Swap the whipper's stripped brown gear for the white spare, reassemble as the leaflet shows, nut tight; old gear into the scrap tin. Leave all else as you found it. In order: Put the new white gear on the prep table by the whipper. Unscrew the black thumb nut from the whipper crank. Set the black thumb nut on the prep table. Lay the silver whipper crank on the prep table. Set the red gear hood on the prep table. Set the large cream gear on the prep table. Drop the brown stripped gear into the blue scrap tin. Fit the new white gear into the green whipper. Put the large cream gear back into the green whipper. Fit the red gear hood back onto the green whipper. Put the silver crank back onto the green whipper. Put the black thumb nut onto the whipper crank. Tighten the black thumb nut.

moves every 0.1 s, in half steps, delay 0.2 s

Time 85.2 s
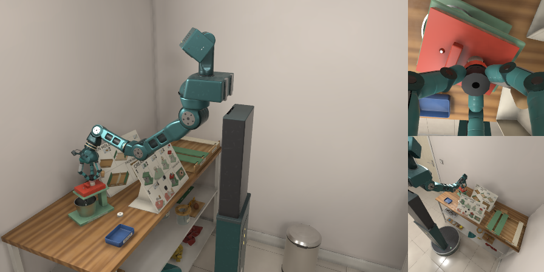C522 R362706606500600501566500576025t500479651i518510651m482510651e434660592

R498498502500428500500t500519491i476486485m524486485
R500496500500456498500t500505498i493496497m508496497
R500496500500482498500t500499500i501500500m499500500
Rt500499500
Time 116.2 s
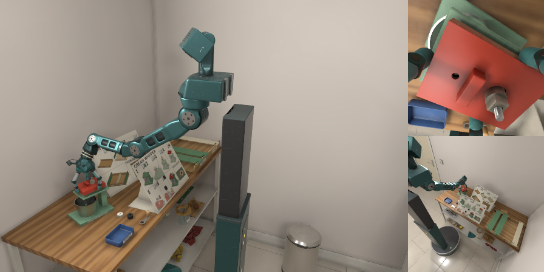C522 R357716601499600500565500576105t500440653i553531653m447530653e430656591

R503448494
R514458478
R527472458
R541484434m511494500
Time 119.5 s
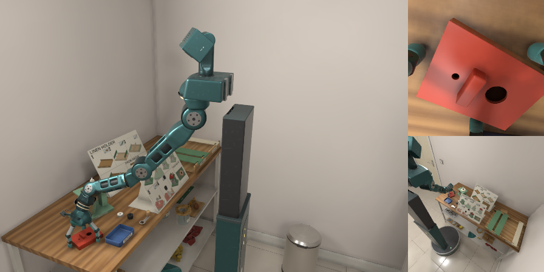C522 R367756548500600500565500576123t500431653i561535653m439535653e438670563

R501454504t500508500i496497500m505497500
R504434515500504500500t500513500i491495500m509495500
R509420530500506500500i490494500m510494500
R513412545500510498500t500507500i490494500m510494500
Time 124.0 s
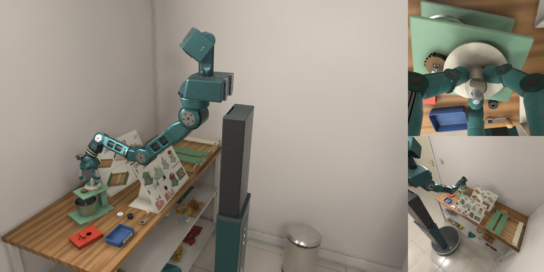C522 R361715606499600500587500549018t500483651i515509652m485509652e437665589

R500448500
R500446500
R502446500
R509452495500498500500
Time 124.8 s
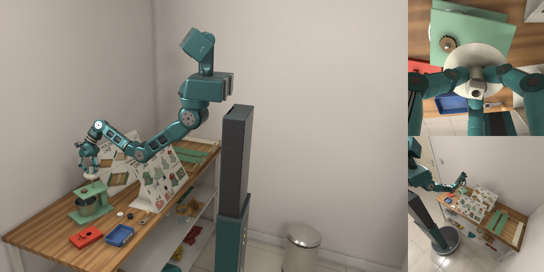C522 R363696605499600500586501552018t500483651i515509652m485509652e436663590

R585508449500466498500
R575522451498464498500
R560536455498464498500
R541550462498464498500
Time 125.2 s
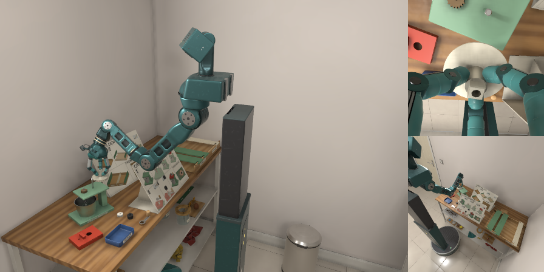C522 R379695596499600501572500569018t500483651i515509652m485509652e444672586

R523560471500464498500
R506574479500464500500
R493586483498464500500
R486594486498464500500
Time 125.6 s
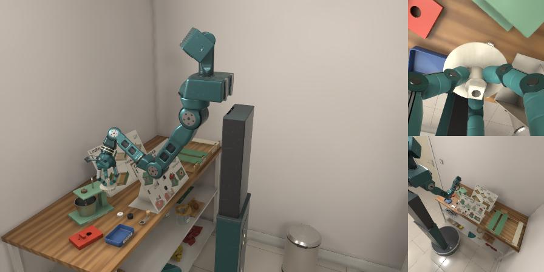C522 R389705587499600501552500586018t500483651i515509652m485509652e452679581

R484600485500464500500
R482600487500466500500
R482596487500466500500
R486582488500470502500
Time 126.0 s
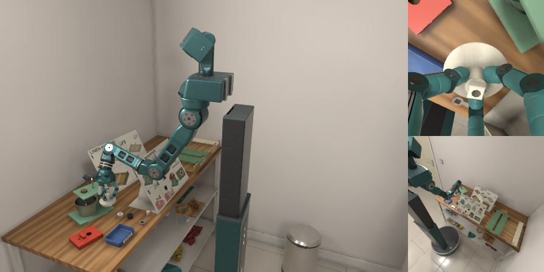C522 R386725584500600500527500596018t500483651i515509652m485509652e453679580

R489566490502476502500
R493548495500484500500
R496534497500490500500
R498528500
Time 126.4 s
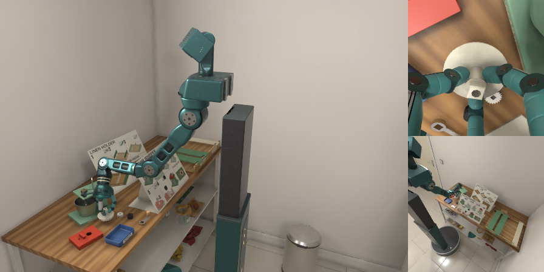C522 R383744581500600500505500600018t500483651i515509652m485509652e446675580

R500526500t500508497i489493494m511493494
R500518500t500503499i496497498m504498498
R500508500t500499500i501500500m499500500
Rt500499500i501501500
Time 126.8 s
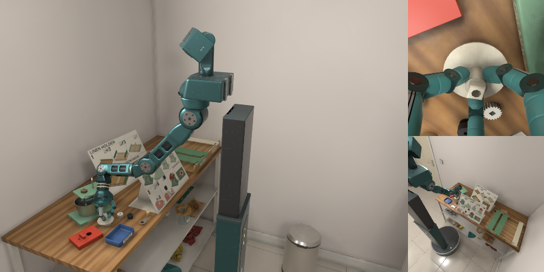C522 R382751581500600500500500600018t500483651i515509652m485509652e443672581

Rt500498500i502501500m499501500
Rt500498500i502501500m498501500
Rt500494500i506503500m494503500
Rt500491500i508505500m492505500
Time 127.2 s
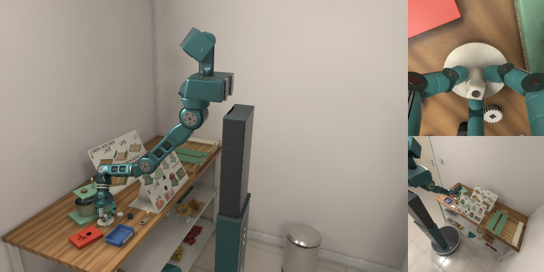C522 R382752581500600500501500600022t500481652i517510652m483510652e442672581

hold
hold
R500482500t500498501
R500462498
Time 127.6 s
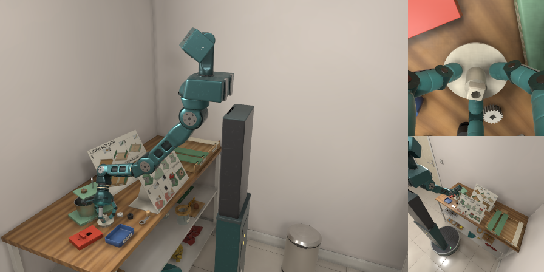C522 R382752581500600500501500600038t500472652i524514652m476514652e442672581

R497438493
R494420487
R489406478
R486400471
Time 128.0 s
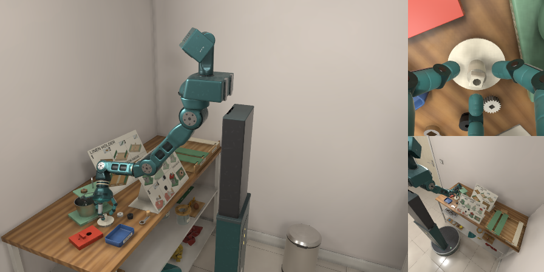C522 R382744581499600500501500600042t500470653i525515652m475515652e445674580

R482402471
R482408477
R478428488500502500500
R476448500500508500500
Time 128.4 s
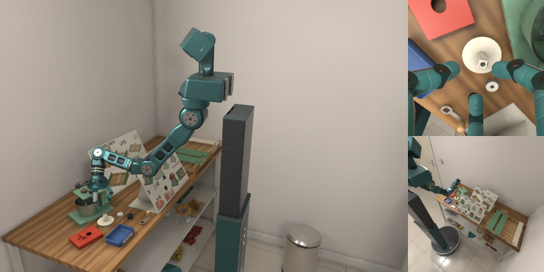C522 R380724575499600500501500600042t500470653i525515652m475515652e444674577

R474468512498520500500
R472480520498530500500
R471488526500536500500
R469492531500538500500
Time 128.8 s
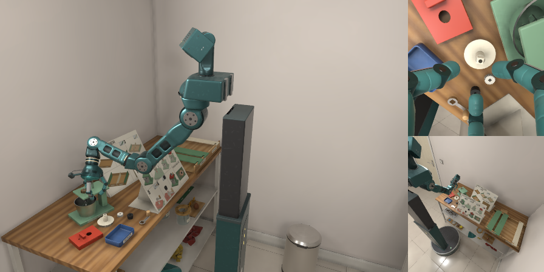C522 R374711575499600500508500600042t500470653i525515652m475515652e439670578

R466498535500538500500
R464500537500536500500
R463500539500536502500
R463498541502538502500
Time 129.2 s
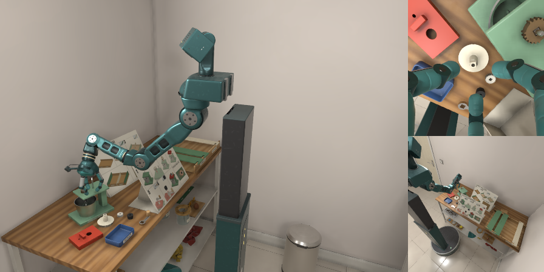C522 R368710581500600500535500594042t500470653i525515652m475515652e436666581

R463500539502538502500
R463498539500538502500
R468500535500536500500
R471500530502530500500
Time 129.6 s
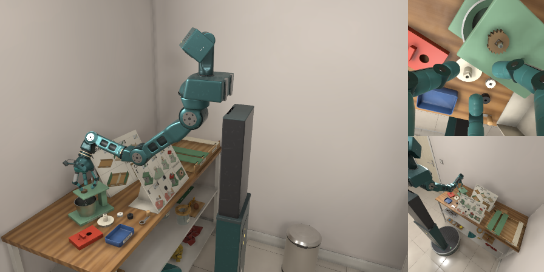C522 R360710589500600500559500581042t500470653i525515652m475515652e433662584

R478506521502520502500
R488514512500512502500
R495510505
hold
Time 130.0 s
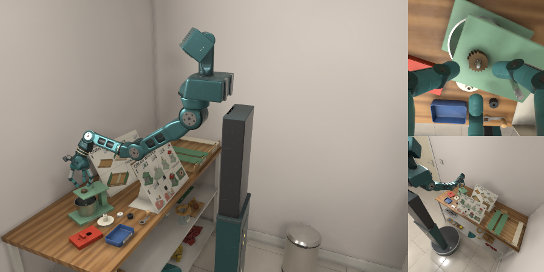C522 R354710596500600500575500566042t500470653i525515652m475515652e430657587

hold
hold
R500518500
R502536500
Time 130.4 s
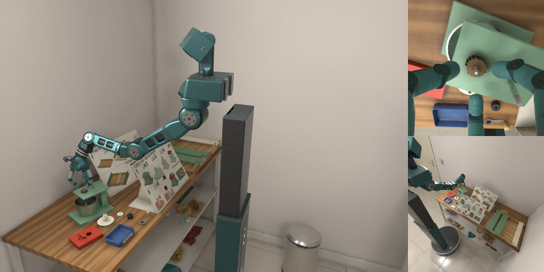C522 R353711596499600500577500564042t500470653i525515652m475515652e429657587

R502544500
R500538500500502498500
R500522500
R500508500
